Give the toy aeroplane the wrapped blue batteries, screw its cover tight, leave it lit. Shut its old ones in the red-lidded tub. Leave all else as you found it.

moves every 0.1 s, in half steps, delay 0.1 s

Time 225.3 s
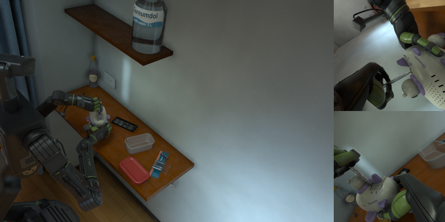C539 R448802574471521593595500530073t515503625i521593626m504590625r488585621l472604602e457803450 L448765577565518574425501566000t516461605i519444607m507455562r490457556l478458551e348808570

L498506500498484500500e512504488
hold
hold
L498506500
hold
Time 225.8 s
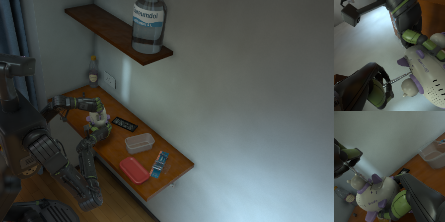C539 R448802574471521593595500530073t515503625i521593626m504590625r488585621l472604602e457803450 L447765577552519583415503552000t516461605i519444607m507455562r490457556l478458551e354809565

hold
hold
L500506500498474502500e525498490
L500506500498450502500t507475483i508528471e557488487
L502506498498440502500e573478489
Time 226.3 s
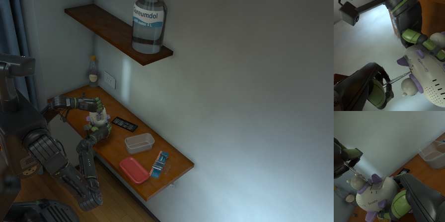C539 R448802574471521593595500530073t515503625i521593626m504590625r488585621l472604602e457803450 L447765578546519587411502546000t516460605i519444607m507455562r490457556l478458551e356809565

L500502498496442503500e574478479
L498490498498462500500e557476491
L496478501500490502500e530476522
L498478502503530508500t506476485i508527472e486484553
L503490504504566514500t505480489i507525477m500500499r499499499l500499499e441488578
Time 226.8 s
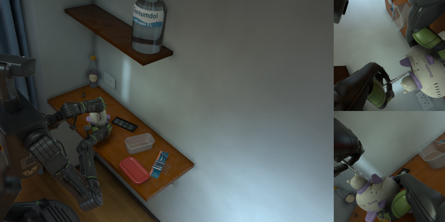C539 R448802574471520593595501530073t515503625i521592626m504590625r488585621l472604602e457803450 L446764578511522597401501511000t518461605i519444607m507455562r490457556l478458551e372802564

L501498504504578514500t504484492i506522480m500499498r500499498e415484592
L498498500503576506500t503485493i506521481m500500499
L498498498500574500500t503481490i506523478r500500499
L495498497498570498500t504478487i507524476m500501501r500500501l500500501e402458577
L494498499498562498500t504475484i508526473m500500501
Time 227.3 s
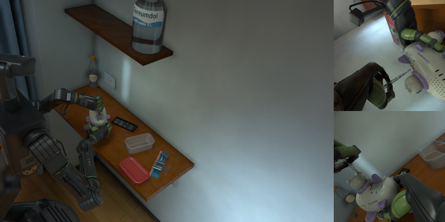C539 R448802574471521593595500530073t515503625i521592626m504590625r488585621l472604602e457803450 L449764577566521572428491569000t519462606i519445607m507455561r490456554l478457550e351797586

Rt505554487 L496496499498554498500t504474482i508527471
L498496500498550498500t504474483m500500501
L498498500498550498500l501501500e462444540
L496498503498552498500e485474519
L496498501498554498500t504477485i508527472e514506496
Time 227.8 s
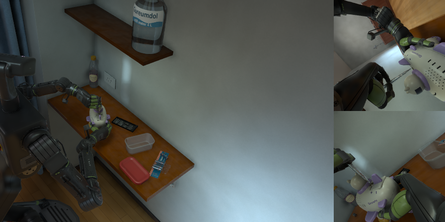C539 R448802574471521593595500530073t516503625i521592626m504590625r488585621l472604602e457803450 L449765575593521531470492595000t519461605i519444607m507455562r490456556l478458551e334782601

L495498497498554498500
L497498494500556498500t504475483i508528470
L497498496499550496500
L497500496500542498500
L497502496500530500500t504477485i508527472
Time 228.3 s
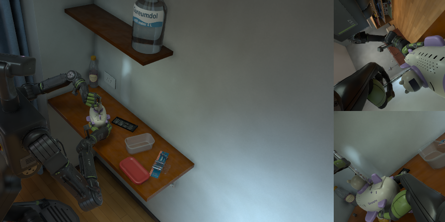C539 R448803574471521593595500530073t516503625i521592626m504590625r488585621l472604602e457803450 L449765574597521484518492598000t519460605i519444607m507455562r490456556l478458550e341782601

L497502496500518500500t503480488i507525475
L497502496500508500500t502484492i506523479m500499499r499500499l500499499
Lt502488494i505520482m500499498r499499498
Lt501492498i504517486
L500496498500500500500t501491497m500501500r501500500
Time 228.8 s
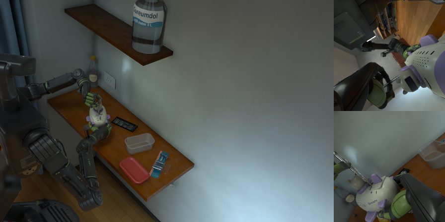C539 R448802574471521593595500530073t516503625i521592626m504590625r488585621l472604602e457803450 L448766574593521469533493594000t519462606i519445607m507454561r490456555l478458550e347782601

hold
Lt502488495m500501502r500501501l501501501
L500496500500490500500
L502492500502472500500
L500492500502478498500
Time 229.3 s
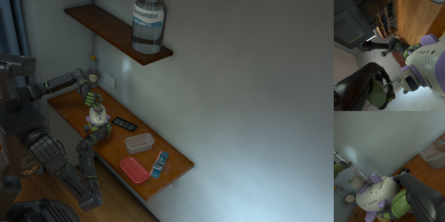C539 R448803574471521593595500530073t516503625i521592626m504590625r488585621l472604602e457803450 L449766574594520471531493595000t519464607i519446607m507455562r490457555l478458550e346782601

L498498498500504498500
L498502500500520498500
L500502498500518500500
L500500498500510500500
hold
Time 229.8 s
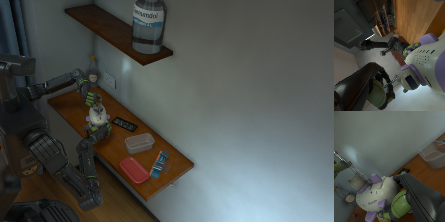C539 R448803574471521593595500530073t516503625i521592626m504590625r488585621l472604602e457803450 L449766574594520471531492595000t519464607i519446607m507455563r490457555l478458550e346782600

hold
hold
hold
L499496496500484500500
L499492496500472500500t501487494i504515488
L495496497500490500500
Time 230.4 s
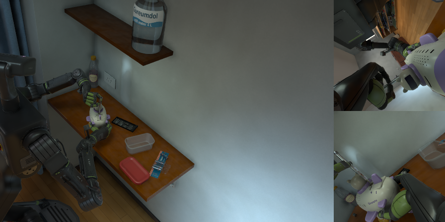C539 R448803574471521593595500530073t516503625i521592626m504590625r488585621l472604602e457803450 L449766574594520474528492596000t519464607i519446607m507455563r490457555l478458550e345782600

L495500497500516500500
L500502498500522498500
Rt503554487 L500502498500514498500
L498500498500506500500
hold
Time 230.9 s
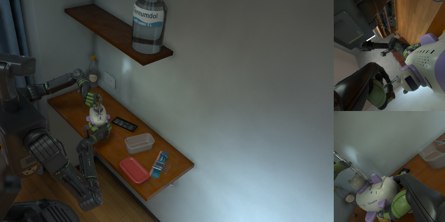C539 R448803574471521593595500530073t516503625i521592626m504590625r488585621l472604602e457803450 L449766574593519469533492594000t519464607i519446607m507455563r490457555l478458550e347783600

hold
hold
L500496498502482502500
L500492498502470502500
L496494499502490500500e484496504
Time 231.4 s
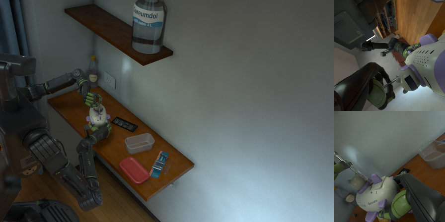C539 R448802574471521593595500530073t516503625i521592626m504590625r488585621l472604602e457803450 L449766574594520473529492595000t519464607i519446607m507455563r490457555l478458550e345783600

L496500501500516498500
L500504502500520498500
L500502498500514500500
hold
L497498496500502500500
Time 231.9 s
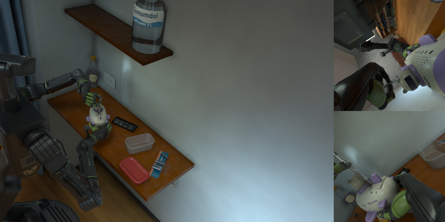C539 R448802574471521593595500530073t516503625i521592626m504590625r488585621l472604602e457803450 L448766574593519469533491594000t519464607i519446607m507455563r490457555l478458550e346782600

hold
hold
L500506500496500501500
L498512502494496499500
L498510502496474499500
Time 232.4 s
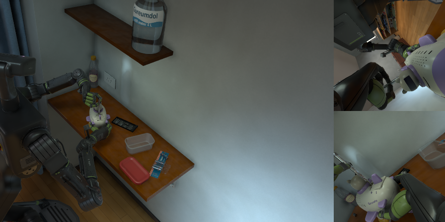C539 R448802574471521593595500530073t515503625i521592626m504590625r488585621l472604602e457803450 L448767574593519468534493594000t518464607i519446607m507455563r490457555l478458550e346782600

L498510498498450498500t502483491i504517486
L495508497498440498500t503480488i505520483
L495508497497440496500t504477485i506522480
L498508498500446498500t505475483i507524477e446492504
L499506496500454500500t505474482i507526474e467488507
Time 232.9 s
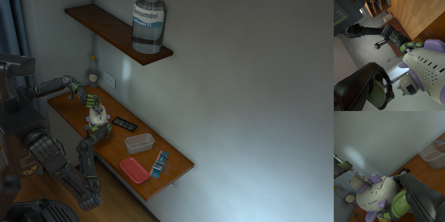C539 R448802574471521593595500530073t515503625i521593626m504590625r488585621l472604602e457803450 L448767576599515507493496600000t517462606i519445607m507455563r490457555l478458550e333786598

L499506494498458500500t506473481i508527472e492518485
L501506492498456498500e520570442
L501506494498452500500e545598408
L499506496496448501500e560596390
L500506498496442501500
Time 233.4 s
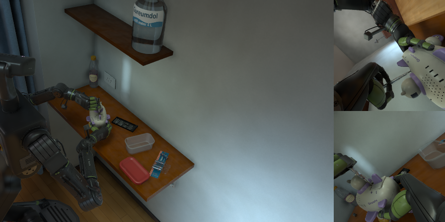C539 R448802574471521593595500530073t515503625i521593626m504590625r488585621l472604602e457803450 L448766576588514546454498589000t517461605i519445607m507455563r490457555l478458550e334796589

L498506500496452501500
hold
hold
L498506500500498502500
L498506500
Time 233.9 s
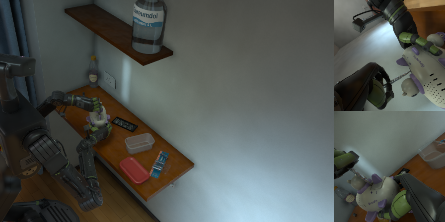C539 R448802574471521593595500530073t515503625i521593626m504590625r488585621l472604602e457803450 L447765577570515570429501571000t517461605i519445607m507455563r490457555l478458550e345808572

hold
hold
hold
L500506500498496500500
L502508500496476503500e528514459
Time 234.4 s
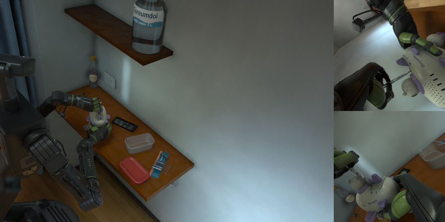C539 R448802574471521593595500530073t515503625i521593626m504590625r488585621l472604602e457803450 L447765577570515570429500570000t517461605i519445607m507455563r490457555l478458550e345808571

L504508497497452505500e557512449
L503506495497440505500e569500461
L502506498497438505500e574486481
L500504500496438503500e578474494
L498500500498440502500e576472493
